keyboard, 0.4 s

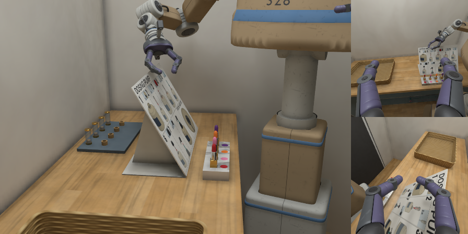R -30 199 1077, 24 49 -84, -96 1 -27, 28, tips 0 -22 146, 0 22 147. L 368 25 812, -97 15 17, 18 3 98, 126, tips 0 75 146, 0 -74 147. Base. Camera 1354, 0 30 95, 100 1 0

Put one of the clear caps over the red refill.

R> a90 r16 w26 i3 e8 j1 x1
